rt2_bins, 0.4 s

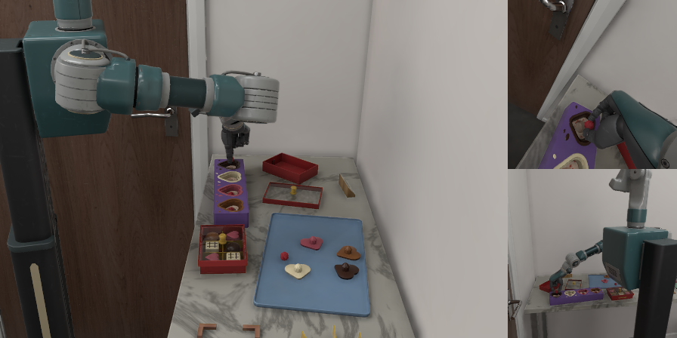R 441 240 70, 1 -1 -100, 36 93 -1, 6, tips 15 31 125, 15 60 126, 7 44 66, -10 42 59, -22 41 54. Base. Camera 97 -1210 716, 25 87 -42, 96 -27 1

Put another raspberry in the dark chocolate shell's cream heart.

0 126 129 121 128 128 128 255 128 128 128 128 128 128 128 128 128 128 128 128 128 128 128 128 128 128
